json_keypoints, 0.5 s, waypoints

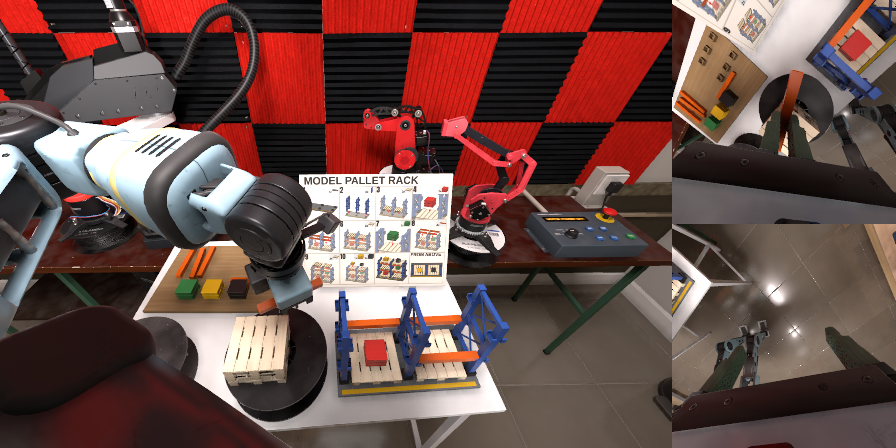R 338 -409 314, 0 -1 -100, 0 -100 1, 110. L 375 232 223, 16 15 -97, -56 -80 -22, 12. Base. Head 27 40. Camera 176 39 601, 68 35 -64, 45 -89 0
{"right": {"points": [337.7, -408.0, 433.5, 337.9, -343.8, 313.1, 337.9, -473.8, 314.0]}, "left": {"points": [355.6, 213.0, 339.4, 366.4, 218.9, 219.0, 384.1, 244.4, 226.1]}, "base": [0.0, 0.0, 0.000], "head": [0.470, 0.699]}

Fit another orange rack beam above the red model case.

{"right": {"points": [337.9, -408.3, 432.7, 338.0, -344.0, 312.4, 338.0, -474.0, 313.1]}, "left": {"points": [338.4, 49.6, 336.2, 356.9, 61.0, 217.4, 378.6, 75.0, 225.2]}}
